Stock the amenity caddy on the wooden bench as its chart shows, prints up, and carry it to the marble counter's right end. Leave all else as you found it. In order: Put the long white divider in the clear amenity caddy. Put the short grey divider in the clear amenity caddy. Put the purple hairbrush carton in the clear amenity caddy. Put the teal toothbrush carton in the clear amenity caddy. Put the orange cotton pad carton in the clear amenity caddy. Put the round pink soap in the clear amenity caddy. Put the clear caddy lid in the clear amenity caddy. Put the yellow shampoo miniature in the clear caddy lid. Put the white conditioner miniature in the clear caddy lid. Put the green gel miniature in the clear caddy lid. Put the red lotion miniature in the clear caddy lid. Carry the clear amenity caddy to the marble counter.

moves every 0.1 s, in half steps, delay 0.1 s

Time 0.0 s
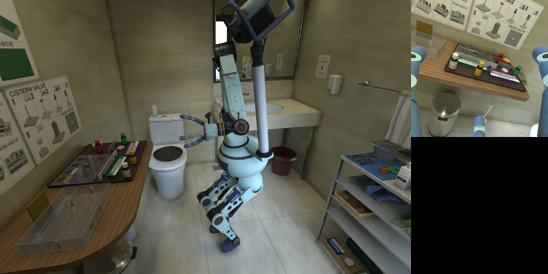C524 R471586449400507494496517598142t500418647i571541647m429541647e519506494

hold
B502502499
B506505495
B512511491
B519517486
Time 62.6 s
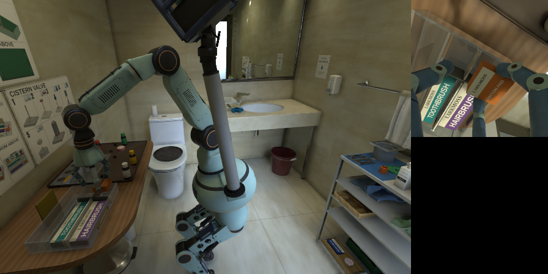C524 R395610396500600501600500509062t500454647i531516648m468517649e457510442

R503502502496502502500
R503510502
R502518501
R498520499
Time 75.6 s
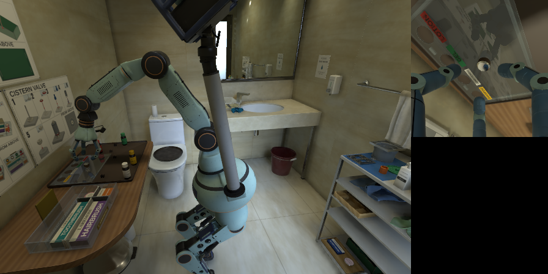C524 R353612447474596489558506419056t500464646i531518647m469518647e448513456

hold
hold
hold
R500510497t500510500i495498500m509495500
R500522497
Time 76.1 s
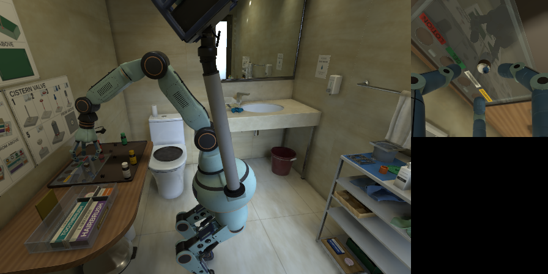C524 R353612448474596489558507419056t500464646i531518647m469518647e447513456

R500528497t500504500i495498500m504498500
R500530497t500503500i496497500m503498500
R500528500i496497500
R500524500i498498499m503498499
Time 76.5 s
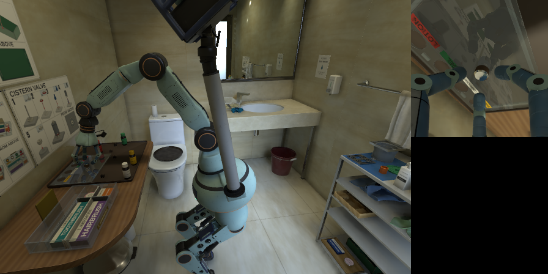C524 R353618447474596489558507419042t500472646i526515647m475514647e445515456

R500514500t500506498i493496497m508495497
Rt500502499i497498499m503498499
Rt500505498i493496498m506497498
Rt500497502i502501502m496502502
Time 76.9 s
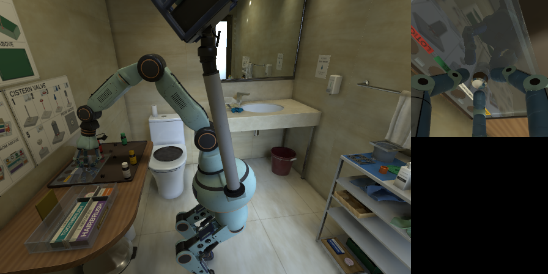C524 R353621447474596489558507419030t500477645i521512645m481511645e444515456

Rt500501502i499500502m501500502
Rt500501502i499500502m501500502
Rt500505500i497498500m504498500
Rt500506500i495497500m505497500
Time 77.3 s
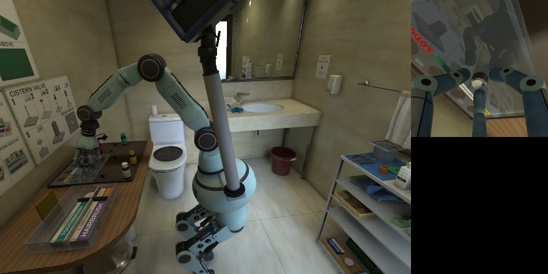C524 R353621447474596489558507419028t500478647i519511647m481511647e444515456

Rt500506500i495497500m505497500
Rt500505500
Rt500501499i499500499m501499499
Rt500509495i490494494m511494494
Rt500517491i480488487m520488487
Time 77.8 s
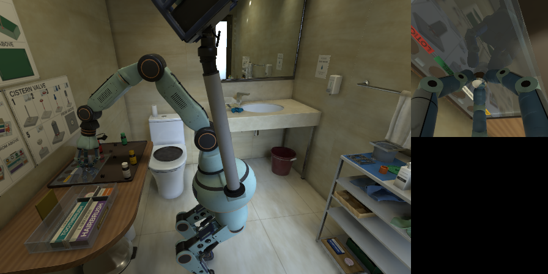C524 R353621447474596489558507419020t500482647i516509647m485509647e444515456

Rt500522488i474485482m526485481
R500496500i475485483m525485482
R500484500
R501472498
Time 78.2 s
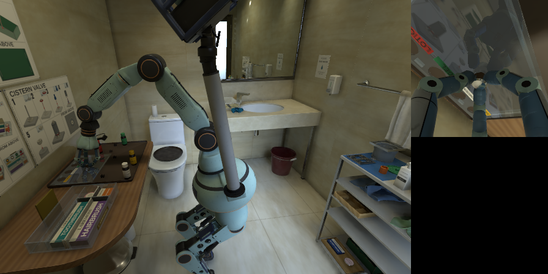C524 R353621447474596489558507419016t500484646i514509646m487508646e444515456

R504458495
R507446488
R517436468
R530436447
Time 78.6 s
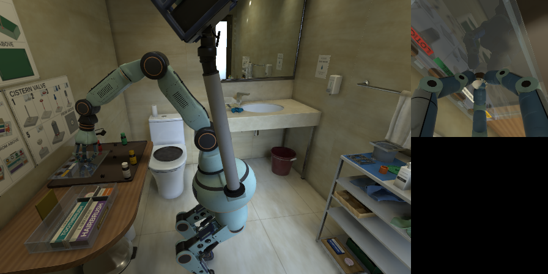C524 R354613446474596489558507419016t500484646i514509646m487508646e448513456

R539446429
R545456418498500499500
R548466411
R549470409
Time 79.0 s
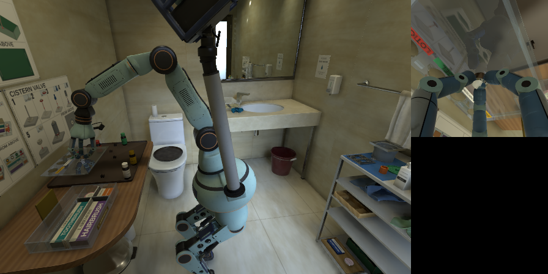C524 R362601431474596490558507419016t500484646i514509646m487508646e457508453

R551472410
R551472410
R551472410498500499500
R548474411
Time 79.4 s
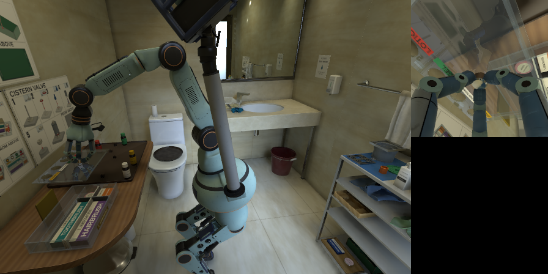C524 R373595412474596490558507419016t500484646i514509646m487508646e464505451

R549478409
R550484408498500499500
R549494409
R548504414
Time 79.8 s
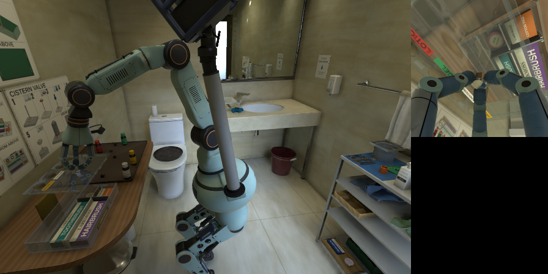C524 R384590392474596490557507418016t500484646i514509646m487508646e467505448

R541522426498500499500
R532540441
R521556463
R510564480
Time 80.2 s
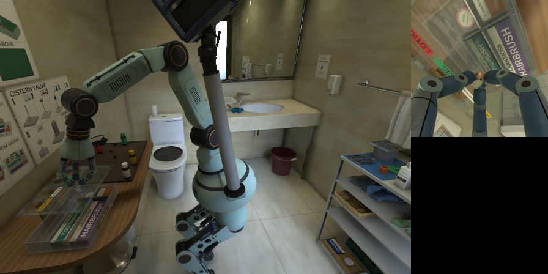C524 R393595376474596490557507418016t500484646i514508646m487508646e465506443

R503554492
R501540498
R502520501
hold
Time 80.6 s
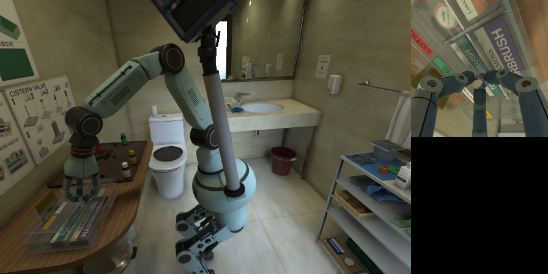C524 R394607373475596489557506418016t500484646i514508646m487508646e461509439

hold
Ri476484484m523485484
R500500500500502500500
R497500500501504498500
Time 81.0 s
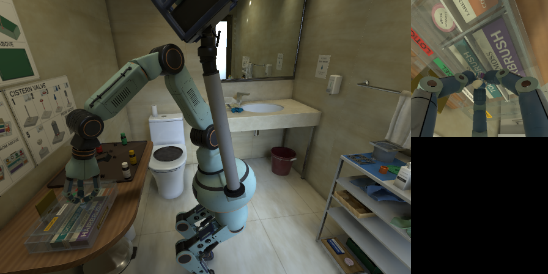C524 R395607373475596489557506418016t500484646i515508646m487508646e461509439

R496500499504506498500
R493506500
R490512500
R491512498
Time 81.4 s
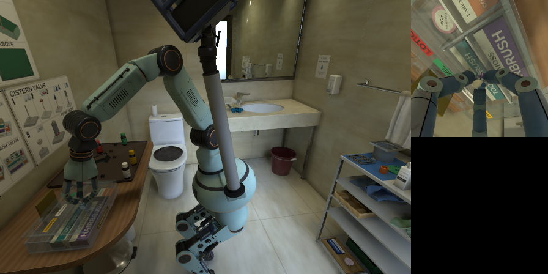C524 R393609373475597492555507417016t500484646i515508646m487508646e460509437

R496510499
R500506503
R504504505
R502504504501500498500
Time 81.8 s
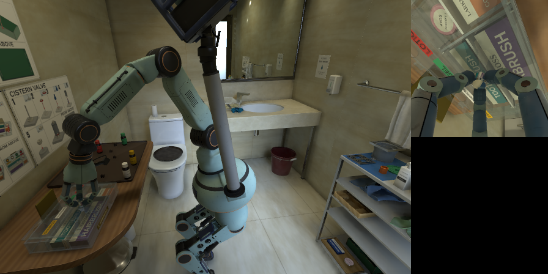C524 R392611373475597492555507417016t500484646i515508646m487508646e459510436

R500504500
R498506499502500497500
R498504499502500497500
R498504499
